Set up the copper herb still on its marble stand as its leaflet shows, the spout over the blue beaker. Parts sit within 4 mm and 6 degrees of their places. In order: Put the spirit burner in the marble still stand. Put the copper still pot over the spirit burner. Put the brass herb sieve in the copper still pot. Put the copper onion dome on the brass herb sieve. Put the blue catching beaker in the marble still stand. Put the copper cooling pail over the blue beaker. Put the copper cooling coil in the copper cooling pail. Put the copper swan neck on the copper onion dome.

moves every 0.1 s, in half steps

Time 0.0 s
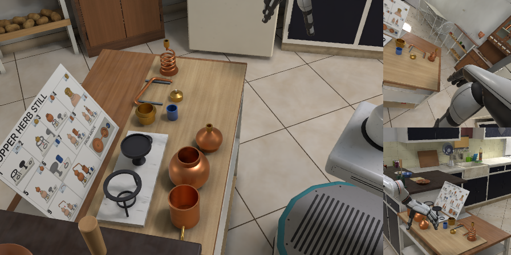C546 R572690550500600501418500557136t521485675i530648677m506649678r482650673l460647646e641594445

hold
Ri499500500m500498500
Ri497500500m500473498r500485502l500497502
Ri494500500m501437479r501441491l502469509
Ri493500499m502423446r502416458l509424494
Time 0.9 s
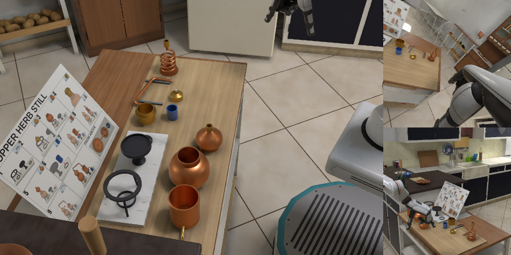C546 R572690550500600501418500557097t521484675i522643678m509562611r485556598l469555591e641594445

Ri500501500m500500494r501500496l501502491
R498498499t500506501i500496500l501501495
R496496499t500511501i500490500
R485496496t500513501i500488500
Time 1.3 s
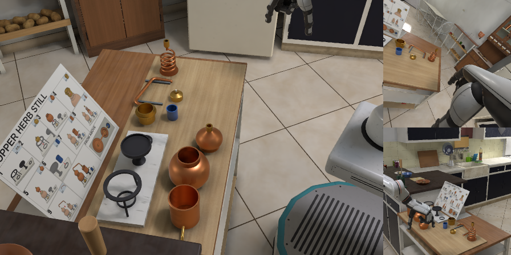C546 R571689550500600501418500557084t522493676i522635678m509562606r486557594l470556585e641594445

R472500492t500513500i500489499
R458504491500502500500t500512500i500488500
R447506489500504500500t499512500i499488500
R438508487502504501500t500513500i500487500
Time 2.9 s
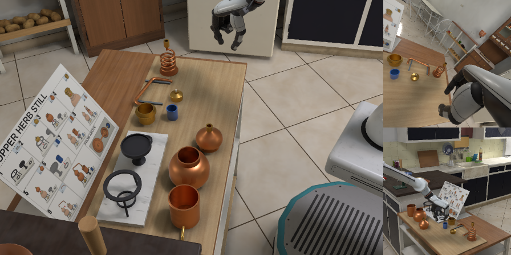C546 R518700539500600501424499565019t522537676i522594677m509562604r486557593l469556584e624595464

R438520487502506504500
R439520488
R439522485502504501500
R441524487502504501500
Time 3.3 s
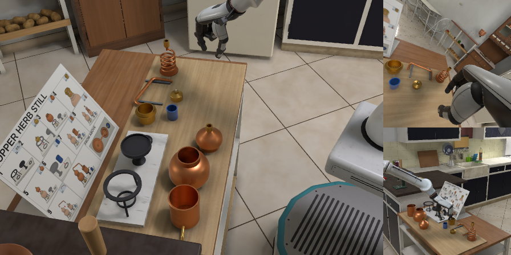C546 R504705536500600502427499568023t522535676i522598678m509562606r486557594l469556585e614598468

R442526485500504503500
R443526486500504503500
R442528485502504504500
R445530485503504503500
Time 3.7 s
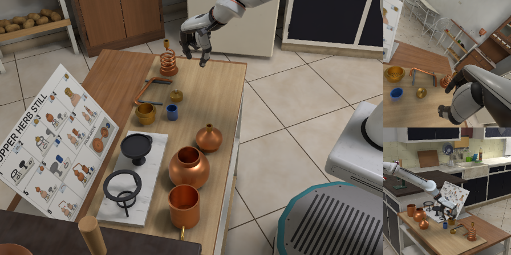C546 R491712533499600502429498570023t522535676i522598678m509562606r486557594l469556585e604602471

R448532485502504501500
R448536485
R452540486500502503500
R456544484502504504500
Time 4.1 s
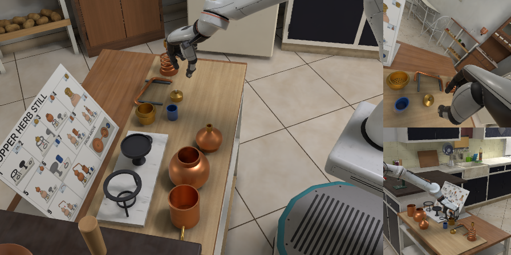C546 R479720530499600502430498572023t522535676i522598678m509562606r486557594l469556585e593608473

R465548486
R476544491
R488540495
R496530499
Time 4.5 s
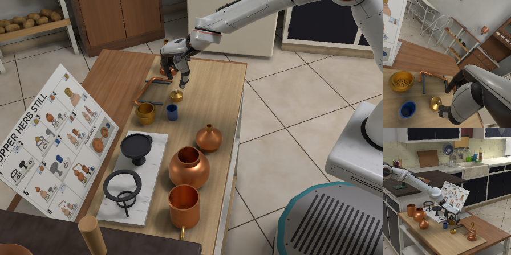C546 R474730528498600502431497572023t522535676i522598678m509562606r486557594l469556585e585613474

R500518500
R503508500
R504502501500502500500
hold
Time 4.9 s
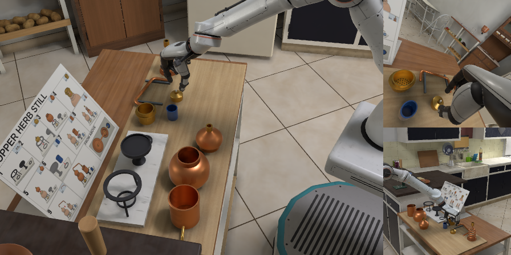C546 R474732528498600502432497573023t522535676i522598678m509562606r486557594l469556585e584615474

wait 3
R503496500
R504494501
hold
hold
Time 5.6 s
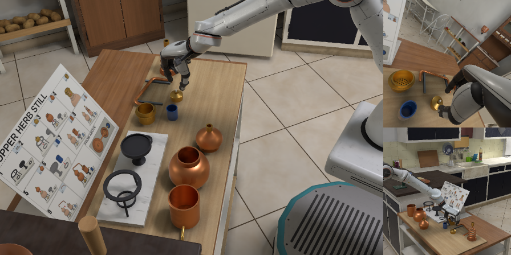C546 R474732528498600503432497573023t522535676i522598678m509562606r486557594l469556585e585614474

hold
R503500500t500503500i500496500
R503502500t500505500i500495500
R503506500i500495500
R503508500t500504500i500494500
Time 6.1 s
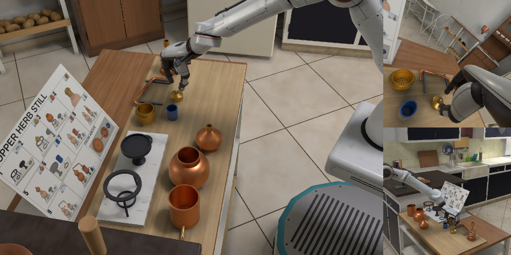C546 R474733528498600503432497573016t522540676i522593678m509562605r486557594l469556585e584615475

R500510500t500503500
R500508500t499499500i499498499
R502508501t500506499i501492498m500500498r500500498l501500498
R503508500t500502500i499500500m499500500r500501500l501500500
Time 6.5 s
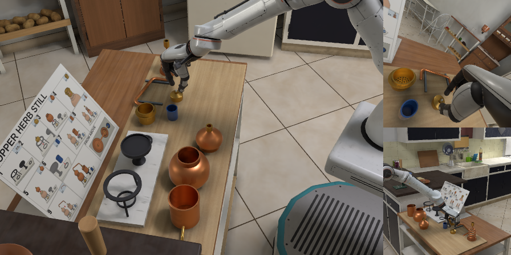C546 R474735528498600502432497573009t522543676i522587677m509562604r486557593l470556584e583616475

R503510500t500504499i500496499m500500499r500500499l501500499
R500510500t499498501i499504501m500500501r500500501l500500501
R502510501t500499501
R502510501t500499501
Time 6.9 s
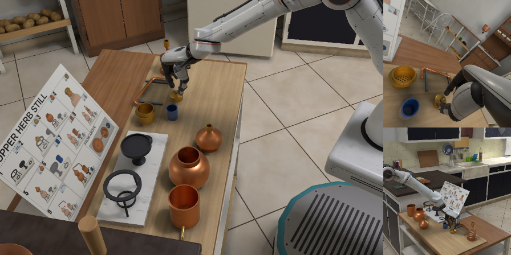C546 R474738528498600502431497573011t521543677i522589678m509562605r486557594l470556585e582617475

R503508500500500503500i500501500
R503508500m499500500
R503508500
R502510501
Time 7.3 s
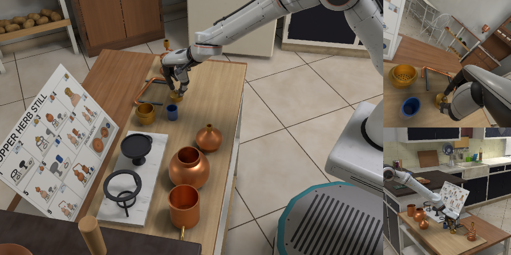C546 R474740528497600503431496573010t521543677i522589678m508562605r486557594l470556585e581617476

R502510501i500501500
R503508500
R503508500500500500500i501501500
R503508500m499500500
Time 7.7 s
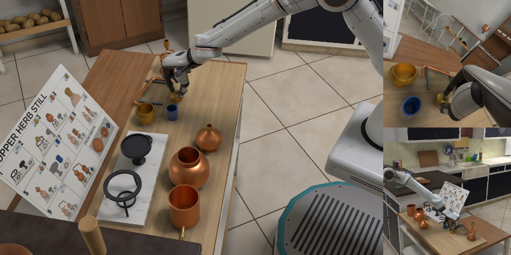C546 R474742528497600503431496573011t521543677i523589678m508562606r486557594l470556585e580618476

R503498500
hold
Rm499500500
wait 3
R502496501t500504500i500499501
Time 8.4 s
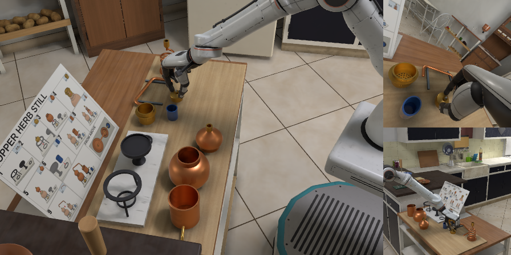C546 R474742528497600503431496573011t522543677i524590678m507562606r486557594l470556585e580618476

Rt500506500i500497501m500499500
R500494500i500496500m501500500
Rt500506500i500493500m501500500
Rt500506500i500493500
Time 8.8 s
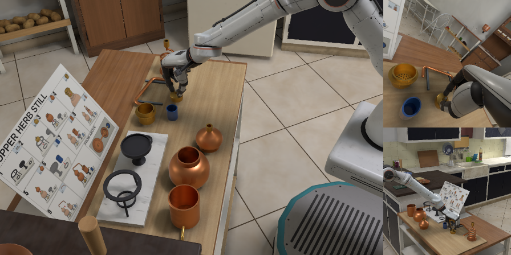C546 R474741528497600502431496573003t522549677i524586679m508562606r486557594l470556585e581618476

Rt500505500i500494500
Rt500504498i499496498
Rt501508497i500492497m501500496r500501497l501500497
Rt501513495i501487495r500500496
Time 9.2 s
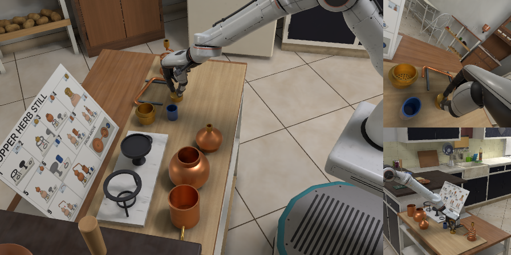C546 R474741528497600502431496573001t521550677i523583679m508562605r486557593l470556584e581618476

Rm501500495r500500496l501501496
Rt501514496i502486496m500500495r500500496l501501496
Ri502487496r500500496
R503496500m500500496r500500496l500501497
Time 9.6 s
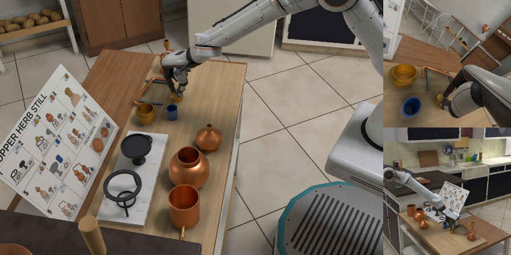C546 R474741528497600503431496573000t521551677i523583679m509562599r486557588l470557579e581618476

R503486500m500500496r500501496l500501497
R501470498
R496446483m500500496r499501496l500501497
R487430463m500500496r499501496l500501497
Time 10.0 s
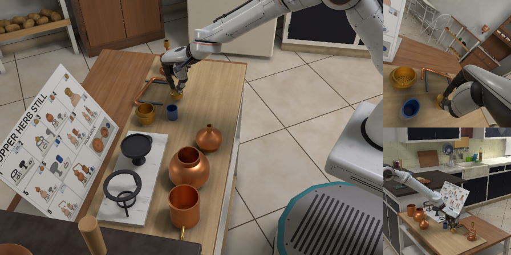C546 R473735527497600502432496573000t521551677i523583679m509563595r486558584l470558576e583616474

R479428441500498497500
R473438423500496497500m500501496r500502498l500501498
R470448412498496499500
R468454408498494499500
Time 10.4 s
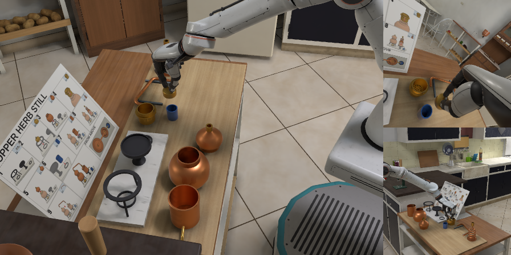C546 R468723514498600503430496572001t521551677i523583679m509564590r486559580l469559573e585612467

R469464406498494499500r499502499
R468468405498494499500
R468472405498494499500
R468476405497494500500
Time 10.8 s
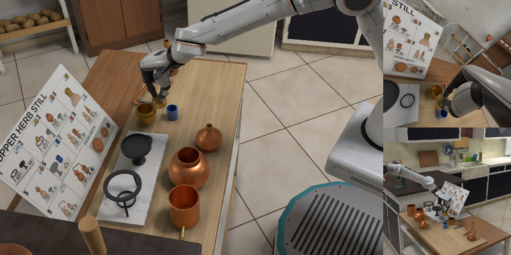C546 R460715491499600502427497568001t521551677i523583679m509564589r485561580l469560572e584612460

R469482401499494502500
R470486402500494500500
R469488401498492499500
R470490402497492500500
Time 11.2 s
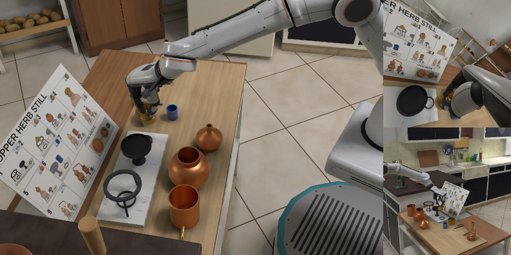C546 R453712469499600502424498565001t521551677i523583679m509564589r485561580l469560572e580615453

R471492400497494500500
R473494402500494500500
R473498399500494500500
R474500400497494500500
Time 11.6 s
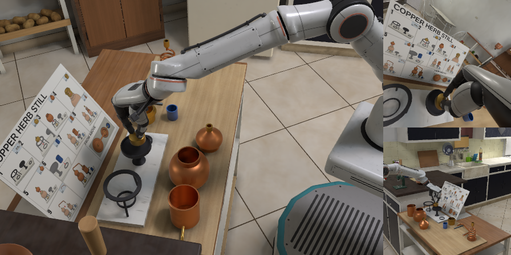C546 R447712447499600502421498562001t521551677i523583679m509564589r485561580l469560572e575620444

R473502399497494500500
R476504398499494502500
R477508400499494502500
R480510412
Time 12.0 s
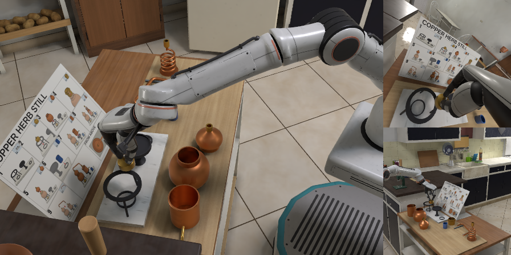C546 R441713425499600501419499558001t521551677i523583679m509564589r485561580l469560572e569629436

R486522436500496500500
R494536464
R500556484
R501568496
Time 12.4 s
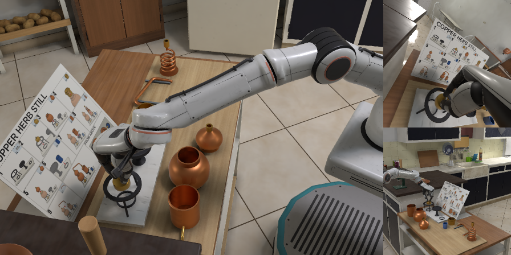C546 R438722415500600502418499557001t521551677i523583679m509564589r485561580l469560572e565636431

R503558503
R503536503
R504512501
R503500500499500502500
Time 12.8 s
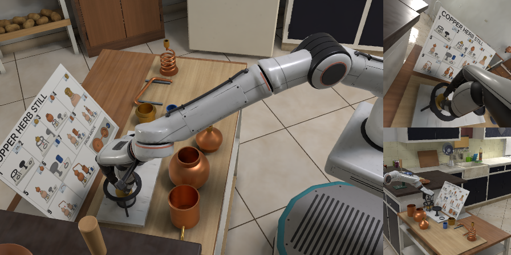C546 R438731415500600501418499557001t521551677i523583679m509564589r485561580l469560572e564639430

hold
hold
hold
R504500501
R506504500499500502500
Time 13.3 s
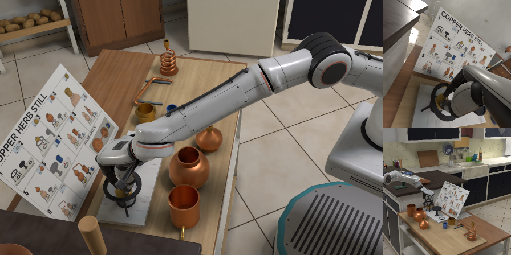C546 R438731415499600501418499557001t521551677i523583679m509564589r485561580l469560572e564639430

R507506498
R504506498499500502500
R503506500
R503506500
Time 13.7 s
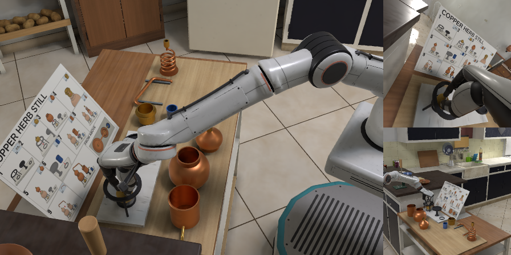C546 R439734415499600500418499557001t521551677i523583679m509564589r485561580l469560572e564638430

R503504500
R503502500
Rt501513496i502486495
hold
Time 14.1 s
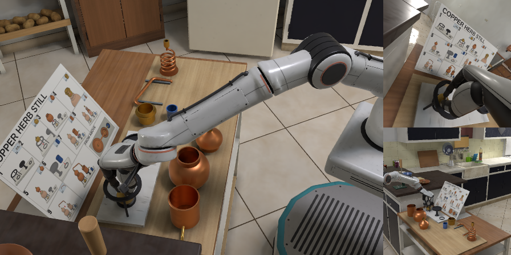C546 R439735414499600500418499557001t521551677i523583678m509564589r485561580l469560572e564639430

hold
Rt500507498i501493498
Rt500501500i500499500
R502494501t500499500i500501500
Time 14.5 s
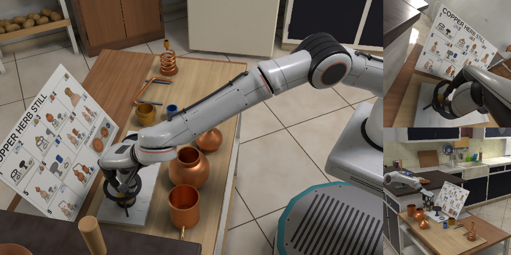C546 R439735414499600500418499557001t520550677i522583679m509564589r485561580l469560572e564639430

R502492501t501499500i500502500
R504484501t501499500
R504472501m500499502r500499502l500499502
R503452500m500501505r500500505l500500504
